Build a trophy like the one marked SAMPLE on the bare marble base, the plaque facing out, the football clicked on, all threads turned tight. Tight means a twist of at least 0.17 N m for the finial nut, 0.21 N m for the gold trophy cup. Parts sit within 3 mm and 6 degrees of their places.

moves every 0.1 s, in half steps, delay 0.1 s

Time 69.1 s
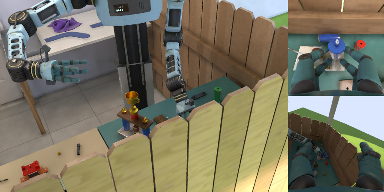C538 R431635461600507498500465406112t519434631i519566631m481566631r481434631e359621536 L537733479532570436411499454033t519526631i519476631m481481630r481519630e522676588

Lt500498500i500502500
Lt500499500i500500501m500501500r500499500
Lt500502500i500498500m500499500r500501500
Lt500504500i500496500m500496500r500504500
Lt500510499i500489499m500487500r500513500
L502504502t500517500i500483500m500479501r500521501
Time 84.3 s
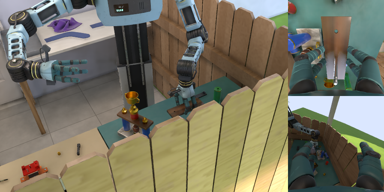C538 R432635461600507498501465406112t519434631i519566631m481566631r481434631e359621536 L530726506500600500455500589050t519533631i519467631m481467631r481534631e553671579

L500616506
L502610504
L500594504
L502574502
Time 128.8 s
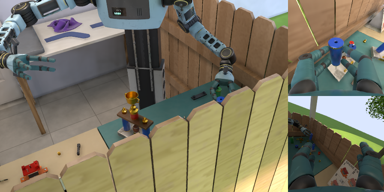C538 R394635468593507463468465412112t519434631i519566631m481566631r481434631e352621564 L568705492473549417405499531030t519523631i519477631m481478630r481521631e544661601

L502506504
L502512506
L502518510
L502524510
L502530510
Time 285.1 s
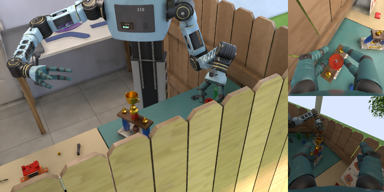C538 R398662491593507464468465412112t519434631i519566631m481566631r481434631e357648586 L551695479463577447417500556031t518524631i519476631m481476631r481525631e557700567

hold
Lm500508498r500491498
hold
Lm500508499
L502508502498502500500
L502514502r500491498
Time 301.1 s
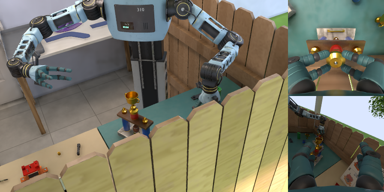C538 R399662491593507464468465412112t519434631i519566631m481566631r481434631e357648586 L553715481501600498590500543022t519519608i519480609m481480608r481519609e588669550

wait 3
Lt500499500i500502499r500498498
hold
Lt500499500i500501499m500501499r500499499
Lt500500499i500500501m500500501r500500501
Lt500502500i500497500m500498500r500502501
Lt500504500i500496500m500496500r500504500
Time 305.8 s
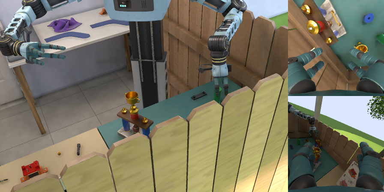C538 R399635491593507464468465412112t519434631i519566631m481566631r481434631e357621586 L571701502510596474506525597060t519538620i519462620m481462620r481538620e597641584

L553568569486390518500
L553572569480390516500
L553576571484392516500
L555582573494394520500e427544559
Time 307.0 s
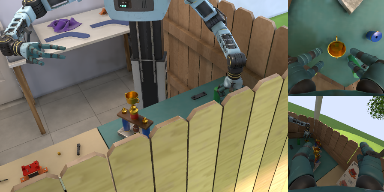C538 R399635491593507464468465412112t519434631i519566631m481566631r481434631e357621586 L590731524500600499407501537060t519538620i519462620m481462620r481538620e577661599

hold
hold
hold
Lt500501501i500499501m500499501r500501501
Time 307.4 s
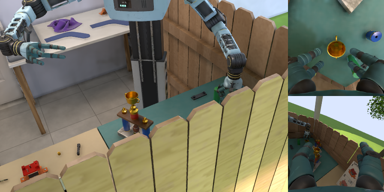C538 R399635491593507464468465412112t519434631i519566631m481566631r481434631e357621586 L589731524500600500407500537060t519538620i519462620m481462620r481538620e577661598

Lt500507506i500493506m500492506r500507506
Lt500517510i500483510m500483510r500517510
Lt500520510i500478510m500478510r500522510
Lt500516506i500481506m500481506r500519506
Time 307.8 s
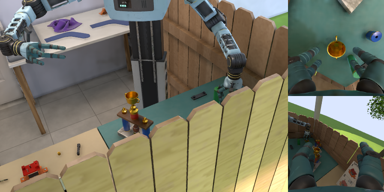C538 R399635491593507464468465412112t519434631i519566631m481566631r481434631e357621586 L589731524500600500407500537084t519551628i519451628m481451627r481549628e577661598

Lt500511502i500487502m500487502r500513502
Lt500506500r500506500
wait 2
L500508500t500489500i500511500m500511500r500490500
L498514500500498500500t500488500i500512500m500512500r500489500
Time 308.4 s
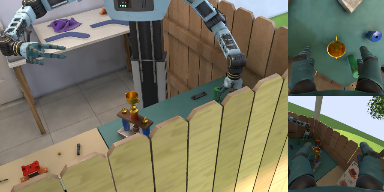C538 R399635491593507464468465412112t519434631i519566631m481566631r481434631e357621586 L589731524500600500407500537112t519566632i519434631m481434631r481566631e577661598

L498520500500496500500t500490499i500510499m500511499r500490499
L496522500t500491499i500510499m500510499r500490499
L498524500500496500500t500490500i500511500m500511500r500490500
L498524500t500489500i500512500m500512500r500488500
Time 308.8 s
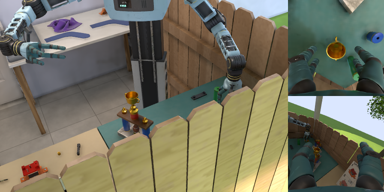C538 R399635491593507464468465412112t519434631i519566631m481566631r481434631e357621586 L589734524500600500407500536089t519552631i519447631m481447631r481553631e577661598

L498524500t500490500i500512500m500511500r500488500
L500526502t500497500i500506500m500507500r500494500
L500526502t500497500i500503500r500497500
L500524502t500495500i500506500m500507500r500494500
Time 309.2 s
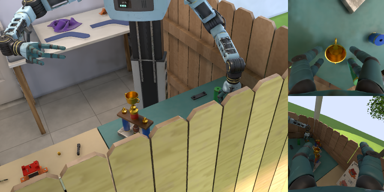C538 R399635491593507464468465412112t519434631i519566631m481566631r481434631e357621586 L589738524500600500406500535064t519540631i519460631m481460631r481541631e576663596

L500520502t500488498i500516498m500516498r500484498
L500516502t500497500i500505500m500505500r500495500
L500512502t500503500i500496500m500496500r500503500
hold
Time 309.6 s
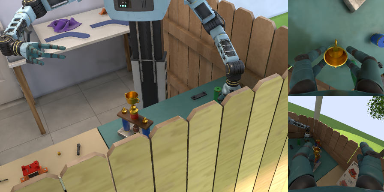C538 R399635491593507464468465412112t519434631i519566631m481566631r481434631e357621586 L589741524500600500406500535046t519532630i519470631m481470630r481531631e575663596

Lr500505500
Li500498500m500497500
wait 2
Lt500488500i500512500m500512500r500488500
hold
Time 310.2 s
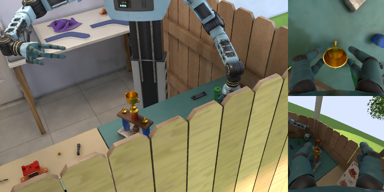C538 R399635491593507464468465412112t519434631i519566631m481566631r481434631e357621586 L588742524500600500406500535059t519538631i519462631m481462631r481537631e575663595

Lt500488500i500512500m500512500r500488500
Lt500497499i500505499m500505499r500495499
Lt500492498i500513497m500513497r500488497
Lt500486496i500522493m500522493r500479493
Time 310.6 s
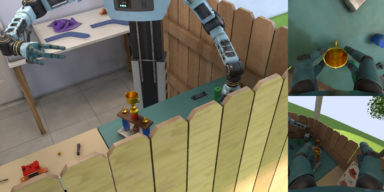C538 R399635491593507464468465412112t519434631i519566631m481566631r481434631e357621586 L588742524500600500406500535039t519527631i519472631m481472631r481528631e575663595

Lt500484495i500524492m500525492r500476492
Lm500523492r500477492
L500488502496500498500
L500464502490500492500t500486496m500523492
L496442500478498480500
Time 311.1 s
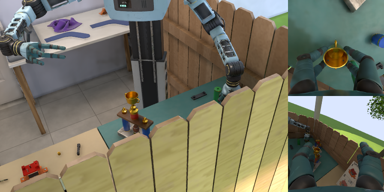C538 R399635491593507464468465412112t519434631i519566631m481566631r481434631e357621586 L588741524500600500406500535036t519525630i519473631m481473631r481526631e575663596

L490430494463498469500
L480418484453496465500
L469402473453494469500
L463388461470490487500e486498524
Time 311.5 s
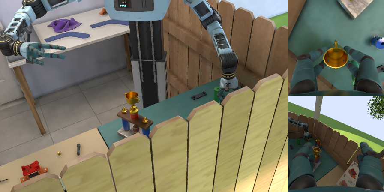C538 R399635491593507464468465412112t519434631i519566631m481566631r481434631e357621586 L587731523514598483407519532036t519525630i519473631m481473631r481526631e572661606

L459380449496488510500
L459376443518488526500
L457374441527488530500
L455374439524488526500e537510365
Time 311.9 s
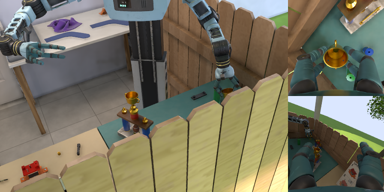C538 R398635491593507464468465412112t519434631i519566631m481566631r481434631e357621586 L581712515517596476406522525036t519525630i519473631m481473631r481526631e572662605

L449376437516488518500e549486367
L439392427508488512500e562462369
L428416415502488508500e564444369
L420450406504488508500e553434363
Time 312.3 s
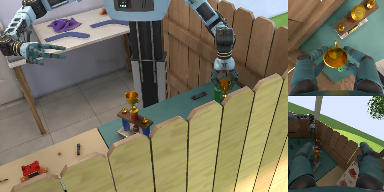C538 R399635491593507464468465412112t519434631i519566631m481566631r481434631e357621586 L572692504506599487402509520036t519525630i519473631m481473631r481526631e579662584

L416482398510490510500e531432355
L422504403516490510500e505440360
L436512415520492510500e486450376
L455510441516494506500e480464408
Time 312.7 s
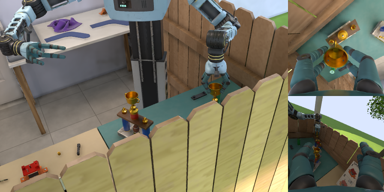C538 R399635491593507463468465412112t519434631i519566631m481566631r481434631e357621586 L558687488503600493401504515036t519525630i519473631m481473631r481526631e585652561

L475506466510498504500e487478446
hold
hold
hold
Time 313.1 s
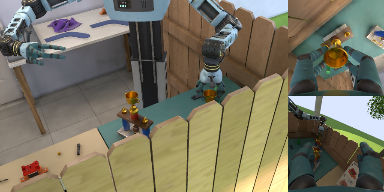C538 R398635491593507464468465412112t519434631i519566631m481566631r481434631e357621587 L553688481501600501401501513036t519525630i519473631m481473631r481526631e583648550

hold
hold
L500508502500500502500t499487496i501524492m501523492r501478493
L502516502
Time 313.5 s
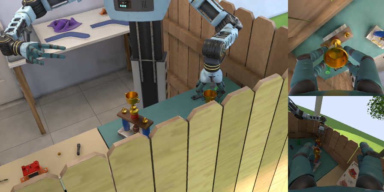C538 R399635491593507464468465412112t519434631i519566631m481566631r481434631e357621587 L553688481501600501401500513036t519525630i519473631m481473631r481526631e583647549

L502518504
L502518504500500502500
L500516502
L500514502
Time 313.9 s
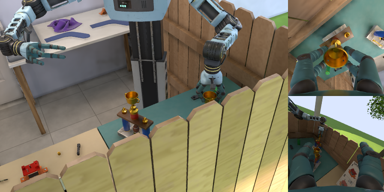C538 R399635491593507464468465412112t519434631i519566631m481566631r481434631e357621587 L553690481500600501401499513036t519526630i519473631m481473631r481526631e583648550

L500514502
L500512504
hold
L500504502i501523492m501523492r501478493
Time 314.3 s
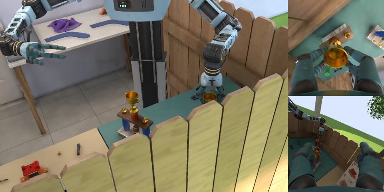C538 R399635491593507464468465412112t519434631i519566631m481566631r481434631e357621587 L553693481499600501401499513036t519526630i519474631m481473631r481526631e583649550

hold
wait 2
L500502500498506500500
L500502500498544500500
L500502500498590500500i501523492m501523492r501478493
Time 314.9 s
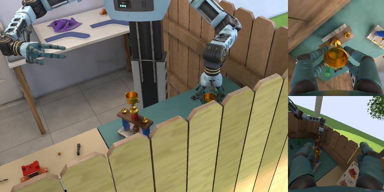C538 R399635491593507464468465412112t519434631i519566631m481566631r481434631e357621586 L553693481499600500401499515036t519526630i519474631m481473631r481526631e583649550

L502502500498624500500i501523492m501523492r501478493
L502502500498640500500i501523492m501523492r501478493
L502502500498646500500i501523492m501523492r501478493
L500502500498646500500i501523492m501523492r501478492
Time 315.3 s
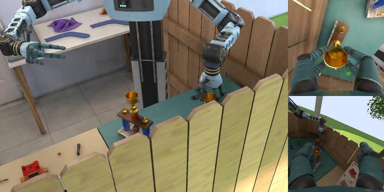C538 R399635491593507464468465412112t519434631i519566631m481566631r481434631e357621586 L553693481500600500431500573036t519526630i519474631m481474631r481526631e585645550

L500502500498646500500i501523492m501523492r501478492
L500502500500646500500i501523492m501523492r501478492
L500502500500648500500i501523492m501523492r501478493
L500502500500648500500i501523492m501523492r501478493
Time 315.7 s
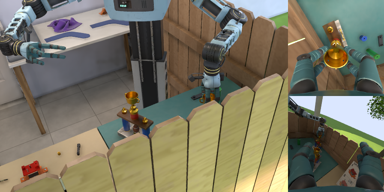C538 R399635491593507464468465412112t519434631i519566631m481566631r481434631e357621586 L553693481500600500507500600036t519526630i519474631m481474630r481526630e588641549

L500502500500648500500i501523492m501523492r501478493
L500500500500646500500i501523492m501522492r501478493
L500502500500646500500i501523492m501522492r501477492
L500502500498646502500i501523492m501522492r501478493
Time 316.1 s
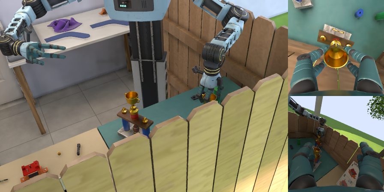C538 R399635491593507464468465412112t519434631i519566631m481566631r481434631e357621586 L553693481500600500579500562036t519526630i519474631m481474630r481526630e589638548

L500500500498648502500i501523492m501522493r501478493
L500500500500648500500i501523492m501522492r501478492
L500500500500646500500i501523492m501522493r501478493
L500500500500646500500i501523492m501522493r501478493
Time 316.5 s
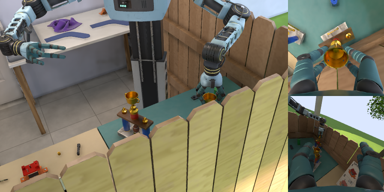C538 R399635491593507464468465412112t519434631i519566631m481566631r481434631e357621586 L553693481500600500599500483036t519526630i519474631m481474630r481526630e590635548

L500500500500646500500i502523492m502522493r502478493
L500500500498646500500i502523492m502522493r502478493
L500500500498646500500i502523492m502523492r502478493
L500500500500646500500i502523492m502523492r502478493
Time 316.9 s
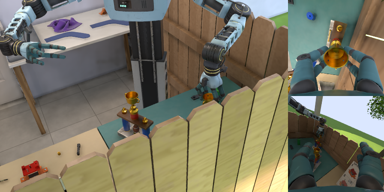C538 R399635491593507464468465412112t519434631i519566631m481566631r481434631e357621586 L553693481500600500555500416036t519526630i519474631m481474630r481526630e591633547

L500500500500646500500i502523492m502523493r502478493
R500502502 L500500500500640500500i502523492m502523493r502478493
L500500500500600500500i502523492m502523492r502478493
L500500500498556500500i502523492m502523492r502478493
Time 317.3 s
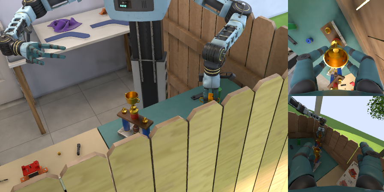C538 R399635491593507464468465412112t519434631i519566631m481566631r481434631e357621586 L553693481500600500478500403036t519526630i519474631m481474631r481526630e591632547

Li502523492m502523492r502478493
Li502523492m502523492r502478493
Li502523492m502523492r502478493
L500500500500500500500i502523492m502523492r502478493
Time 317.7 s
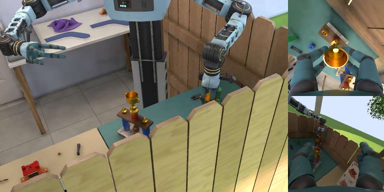C538 R399635491593507464468465412112t519434631i519566631m481566631r481434631e357621586 L553693481500600500462499407036t519526630i519474631m481474631r481526630e591631547

Li502523492m502523492r502478493
Li502523492m502523492r502478493
Lt500493499i501512497m501512497r501489497
L500502502t500501500i500501500m500501500r500501500
Lt500502500i500498500m500498500r500502500
Lt500504500i500497500m500496500r500504500
Lt500508500i500492500m500493500r500508500
Lt500508501i500492500m500492500r500508501
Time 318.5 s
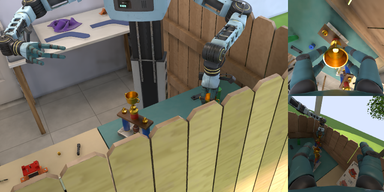C538 R399635491593507464468465412112t519434631i519566631m481566631r481434631e357621586 L553693481500600500462499407043t519529630i519470631m481470631r481529630e591631547

Li500494500m500494500
Li500498500m500498500
L500490502500492500500r500501500
L500472502500476500500
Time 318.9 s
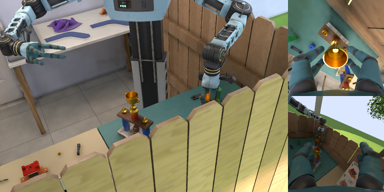C538 R399635491593507464468465412112t519434631i519566631m481566631r481434631e357621587 L553693481500600500462500407056t519536631i519464631m481464631r481536631e591631547

L500466502500446500500
L502474502500410500500
L502488502500380500500
L502496502502362500500
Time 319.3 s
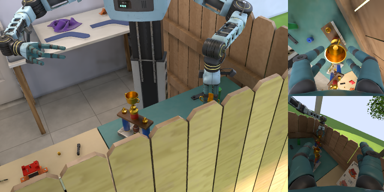C538 R399635491593507464468465412112t519434631i519566631m481566631r481434631e357621587 L553688481500600499495499400056t519536631i519464631m481464631r481536631e592630547

L500500502502356500500
L500502502500354500500
L500502502500354500500
L500502504500354500500
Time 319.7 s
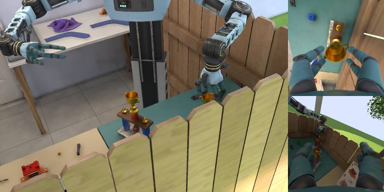C538 R399635491593507464468465412112t519434631i519566631m481566631r481434631e357621587 L553688480500600500569500428056t519536631i519464631m481464631r481536631e591632547

L500500502500354500500
L500502502500354500500e496506498
L500502502500354502500
L502502502500354502500
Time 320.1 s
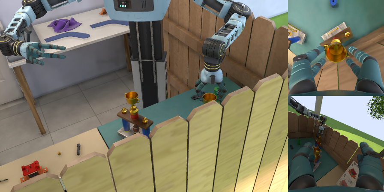C538 R399635491593507464468465412112t519434631i519566631m481566631r481434631e357621587 L553688480500600500600500502056t519536631i519464631m481464631r481536631e591634548

L500502502500354502500
L500500502500354500500
L500502504500354500500
L502500502500354500500
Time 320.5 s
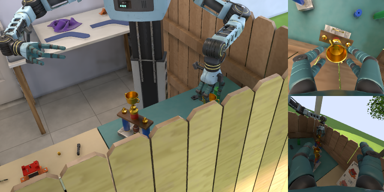C538 R399635491593507464468465412112t519434631i519566631m481566631r481434631e357621587 L553688480500600500566500575056t519536631i519464631m481464631r481536631e590635548

L500502504500354500500
L502502502500354500500
L500502502500356500500
L500502502500354500500
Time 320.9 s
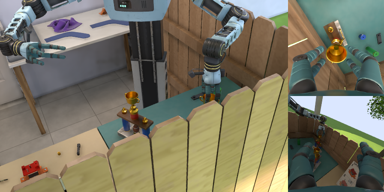C538 R399635491593507464468465412112t519434631i519566631m481566631r481434631e357621587 L553688480500600500490500599056t519536631i519464631m481464631r481536631e589638548

L500500504500354500500
L500502504500354500500
L502502502500354500500
L500502502500354500500
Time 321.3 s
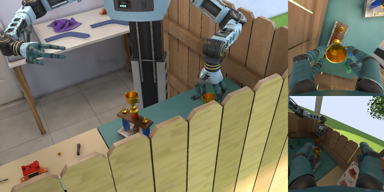C538 R399635491593507464468465412112t519434631i519566631m481566631r481434631e357621587 L553688481500600500420500560056t519536631i519464631m481464631r481536631e587642549

L500502502500354500500
L500500502500354500500
L502502504500354500500e476528500
L500502504500354500500
